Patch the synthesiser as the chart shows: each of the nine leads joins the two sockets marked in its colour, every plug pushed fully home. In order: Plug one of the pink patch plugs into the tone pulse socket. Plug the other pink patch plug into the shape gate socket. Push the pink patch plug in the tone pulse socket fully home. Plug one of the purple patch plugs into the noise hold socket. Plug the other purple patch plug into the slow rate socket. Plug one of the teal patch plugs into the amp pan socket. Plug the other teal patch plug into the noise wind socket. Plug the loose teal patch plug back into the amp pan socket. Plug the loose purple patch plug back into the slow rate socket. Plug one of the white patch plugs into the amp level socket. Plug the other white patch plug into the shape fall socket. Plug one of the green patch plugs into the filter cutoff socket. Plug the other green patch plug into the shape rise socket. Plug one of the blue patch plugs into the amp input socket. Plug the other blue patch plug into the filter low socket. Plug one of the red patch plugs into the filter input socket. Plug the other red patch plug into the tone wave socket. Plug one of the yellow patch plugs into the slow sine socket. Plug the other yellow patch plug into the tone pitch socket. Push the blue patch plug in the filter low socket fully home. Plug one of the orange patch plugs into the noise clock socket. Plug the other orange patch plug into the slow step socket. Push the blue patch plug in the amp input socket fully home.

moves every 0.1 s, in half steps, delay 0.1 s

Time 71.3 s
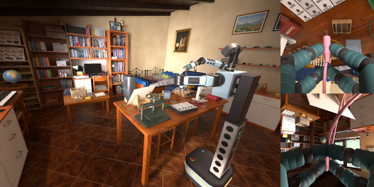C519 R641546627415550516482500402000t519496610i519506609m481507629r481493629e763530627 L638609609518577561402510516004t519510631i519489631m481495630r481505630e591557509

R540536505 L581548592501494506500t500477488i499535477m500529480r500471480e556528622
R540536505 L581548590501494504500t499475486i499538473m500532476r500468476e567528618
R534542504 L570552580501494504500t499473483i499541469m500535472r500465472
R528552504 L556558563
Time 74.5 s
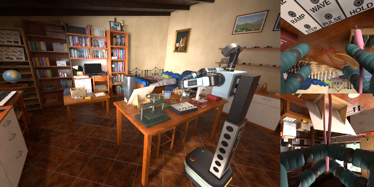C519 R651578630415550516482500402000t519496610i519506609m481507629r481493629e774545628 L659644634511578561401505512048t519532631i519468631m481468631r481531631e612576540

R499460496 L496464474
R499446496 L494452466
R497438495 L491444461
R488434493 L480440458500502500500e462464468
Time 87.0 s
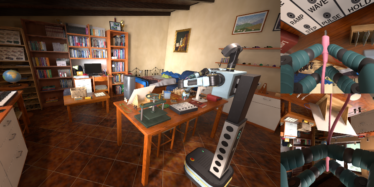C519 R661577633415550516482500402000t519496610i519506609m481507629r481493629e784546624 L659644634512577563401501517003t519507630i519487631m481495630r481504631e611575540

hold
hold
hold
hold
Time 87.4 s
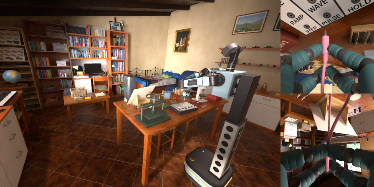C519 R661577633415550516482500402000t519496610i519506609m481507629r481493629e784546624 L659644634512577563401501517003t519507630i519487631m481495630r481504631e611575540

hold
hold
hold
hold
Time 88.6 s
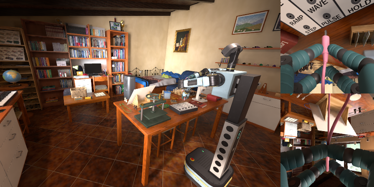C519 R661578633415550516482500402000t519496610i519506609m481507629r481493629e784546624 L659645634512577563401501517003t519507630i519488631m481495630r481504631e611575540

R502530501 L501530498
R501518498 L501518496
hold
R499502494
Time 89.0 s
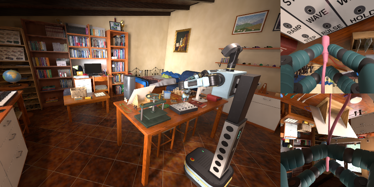C519 R661583634415550516482500402000t519496610i519506609m481507629r481493629e784548625 L659650634512577563401501517003t519507630i519488631m481495630r481504631e613578540

hold
hold
hold
hold
R499500496 L498502500495502503500
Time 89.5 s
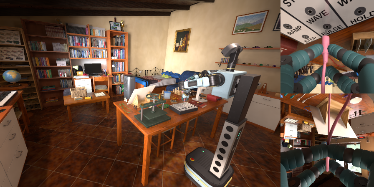C519 R661584633415550516482500402000t519496610i519506609m481507629r481493629e784549625 L659650634512577563401501517003t519507630i519488631m481495630r481504631e613579540

R499502496 L497506505491504504500
R500504498 L497508505
R501506498 L499506502e510490514
R501508498 L500506498498500500500
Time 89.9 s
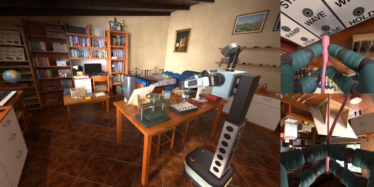C519 R661584634415550516482500402000t519496610i519506609m481507629r481493629e784549625 L659652635512579560402500519003t519507630i519488631m481495630r481504631e615577542

R501510496 L501508498
R499514496 L501514496t500477487i500540469
R499516496 L499518496
R499516496 L497520497
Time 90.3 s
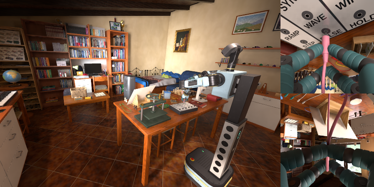C519 R661586633415550516482500402000t519496610i519506609m481507629r481493629e784549625 L659653635512580559402500519003t519507630i519488630m481495630r481504631e616577543

R500514498 L497524497
L498522499
L498524499
hold
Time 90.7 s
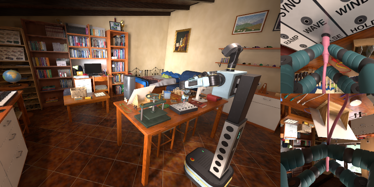C519 R661588633415550516482500402000t519496610i519506609m481507629r481493629e784551625 L659655635512580559402500519003t518508630i519488630m481495630r481504631e616578543

hold
Lt501474483i500538473
hold
hold
hold
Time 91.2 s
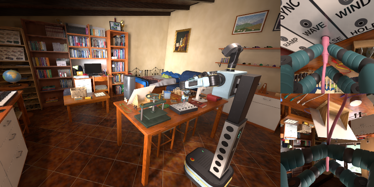C519 R661589633415550516482500402000t519496610i519506609m481507629r481493629e783551625 L659656635512580559402500519003t518507629i519488630m481495630r481504631e617579543

hold
R498500500
hold
Lt500475485
R498500500
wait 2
L498508500t500487493i500522489m500520488r500479487
L499502502t501500500i500501500m500501500r500501500
L498496500t500502500i500498500m500498500r500502500
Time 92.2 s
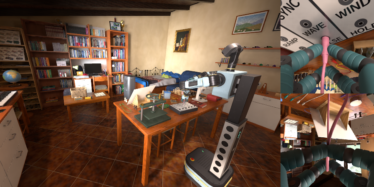C519 R661589633415550516482500402000t519496610i519506609m481507629r481493629e783551625 L659656635512580559402500519004t518507629i519487630m481495630r481505631e617579543

R498500500 L498486499t500504500i500497500m500496500r500504500
R496502507 L498464492t500511501i500491500m500488500r500513500
R493504514 L497442486t500524501i500477499m500476500r500524500e476470495
R489508521 L498424482t500519501i500480500e470456493
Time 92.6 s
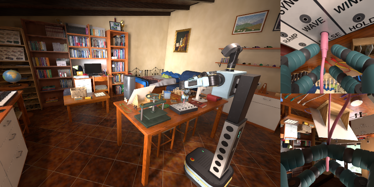C519 R660589635415550516482500402000t519496610i519506609m481507629r481493629e783551625 L658653635511580559402500519020t518516630i519480631m481487631r481513631e616578543

R486510526 L497414478i500491500
R485510530 L494414465i500501500
R485508532 L489418447t500501500i500503500
R486506528500502500500 L480426435
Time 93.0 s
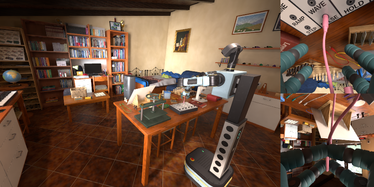C519 R658591640415550515482500402000t519496610i519506609m481507629r481493629e781550626 L658639631511580560402500518048t518531631i519467631m481469631r481531631e610571540

R487504524 L471436437502500500500r500501500e451460448
R491502514 L449454475504500499500
L429472521506500499500
R498500500 L419484550506500499500
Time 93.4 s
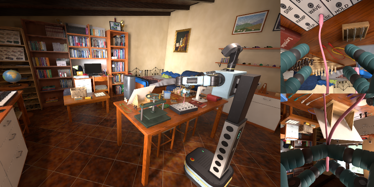C519 R656592644415550516482500402000t519496610i519506609m481507629r481493629e778550627 L652630623511579561402500519047t518531631i519468631m481468631r481532631e601565532

L425490557506500499500
L450492539
L474494519
L490496502
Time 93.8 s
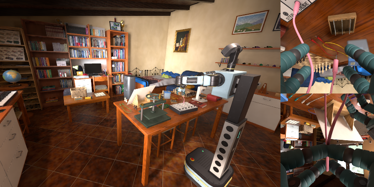C519 R656592644415550516481500402000t519496610i519506609m481507629r481493629e778550627 L640628632512577563402500519047t518531631i519468631m481468631r481532631e601563531

Lm500501500e500494502
hold
L500500498502500500500
Lm500502500
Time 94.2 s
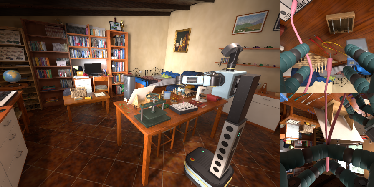C519 R656592644415550516481500402000t519496610i519506609m481507629r481493629e778550627 L640628632512577563402500519047t518531631i519468631m481466631r481532631e601563532

hold
Lm500503500
L501498496
Lm500503500
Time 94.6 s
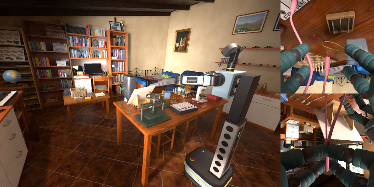C519 R656592644415550516481500402000t519496610i519506609m481507629r481493629e778550627 L640628632512576563402500519047t518531631i519468631m481467631r481532631e601563532

R501498496 Lm500503500
R503498493
Lm500503500
R501498496
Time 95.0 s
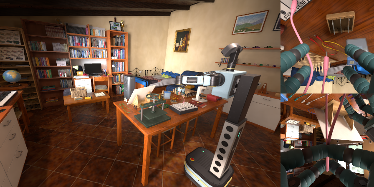C519 R656592644415550516481500402000t519496610i519506609m481507629r481493629e778550627 L640628632512576563402500519047t518531631i519468631m481468631r481532631e601563531

hold
hold
hold
hold
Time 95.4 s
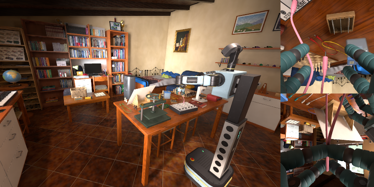C519 R656592644415550516481500402000t519496610i519506609m481507629r481493629e778550627 L640628632512576563402500519047t518531631i519468631m481468631r481532631e601563531

Lm500503499
L503496505500500502500t500495500i500509500m500507499r500495500
L509490522501500504500i500510500m500506500
L516486541503500505500t500495500i500505500r500495500
L516486552t500495500i500505500m500505500r500495500
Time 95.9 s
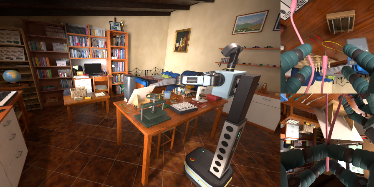C519 R656592644415550516481500402000t519496610i519506609m481507629r481493629e778550627 L640628633512576563402499519038t518528631i519473631m481470631r481529631e602563533

L515490554503498503500t500495500i500503500m500506500r500495500
L512494553m500506499r500495500
L512496549t500496499i500507498m500510498r500492498
L507496539t500499500i500501500m500504499r500498500
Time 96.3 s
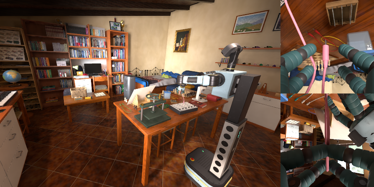C519 R656592644415550516481500402000t519496610i519506609m481507629r481493629e778550627 L643626643510576564402497518029t518522631i519478631m481472632r481524631e607563540

L505496528i500499500m500506499
L502496516t500501501m500507499
hold
Lm500503500r500501500
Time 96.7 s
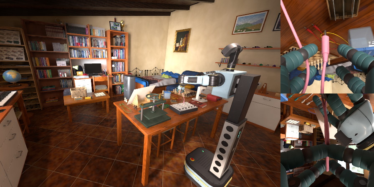C519 R656592644415550516481500402000t519496610i519506609m481507629r481493629e778550627 L644626649509576564402497518026t518522631i519479631m481477631r481521631e611564544

Lm500503500
hold
Lt500496500i500502501m500505500r500496500
Lt500494500i500504501m500506500r500495500
L501500498t500494500i500504500r500495500
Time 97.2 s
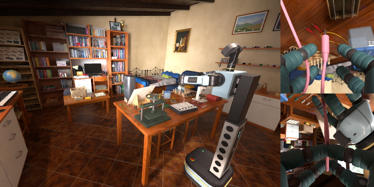C519 R656592644415550516481500402000t519496610i519506609m481507629r481493629e778550627 L644626649509576565402497518025t518520631i519479631m481481631r481520631e612564545

Lt500494500i500505500m500506500r500495500
Lt500494500i500506500m500506500r500495500
Lt500494500m500506500r500495500
Lt500494500i500505500m500506500r500495500
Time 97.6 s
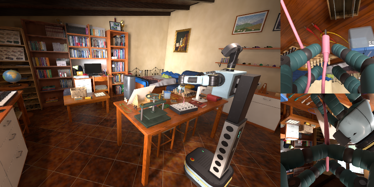C519 R656592644415550516481500402000t519496610i519506609m481507629r481493629e778550627 L645626649509576565402497518011t518512631i519485631m481487631r481514631e612564545

Lt500494500i500506500m500506500r500495500
Lt500500499i500501499m500506499r500495500
Li500501499m500506499r500495500
Lm500506500r500495500
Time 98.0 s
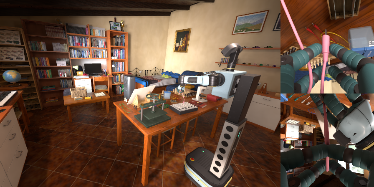C519 R656592644415550516481500402000t519496610i519506609m481507629r481493629e778550627 L645626649509576565402497518008t518510632i519486632m481492631r481509631e612564545

R500498492 L501500494m500506500r500495500
R499500488 L499500486m500506500r500494500
R496506464 L495500460m500507499r500493499e476490479
R493514436 L491498426t500491496i500515494m500517491r500485492
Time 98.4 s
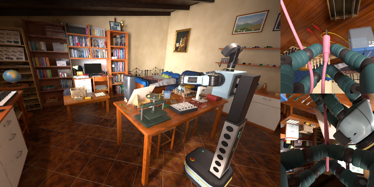C519 R656592643415550516481500402000t519496610i519506609m481507629r481493629e778550627 L645626648509576565402497518009t518511631i519486631m481494633r481506633e611564544

R488522408 L485498395498502499500t500480489i500530483m500532478r500470479
R484526391 L483498375t500472483i500540471m500542464r500460465
R483528385 L482498364
R484530382 L482500362498502499500m500540465e443492396
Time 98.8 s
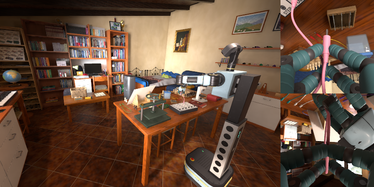C519 R654596629415550516481500402000t519496610i519506609m481507629r481494629e776555628 L642626631510576564402497518004t518508630i519488631m481496632r481505632e602562534

R484530382 L484500362e449490391
R486530382 L484500362498502499500e459490388
R484530382 L485502366498502499500
R485530386e433546502 L484506372498502499500
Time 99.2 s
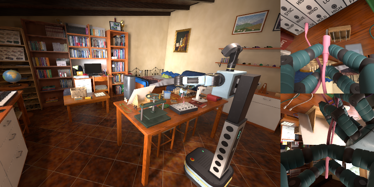C519 R651601609415550516481500402000t519496610i519506609m481507629r481494629e770563628 L639626609510576564402497519004t518508630i519488631m481495632r481505631e593561516

R487532400 L486524398498502499500
R491534418 L489546429
R493536434 L491568455
R493538444 L493582471m500543463r500464469e505532495
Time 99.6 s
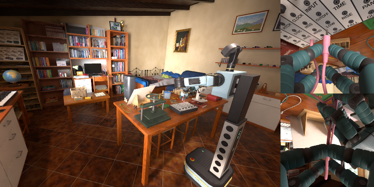C519 R649607595415550516481500402000t519496610i519506609m481507629r481494629e759571628 L638632595511577563402498520004t518508630i519488631m481492634r481499629e591563501

R494538456 L495584479r500469473
R496542468 L497580486
R498540484 L499566494
R503532493 L499548496
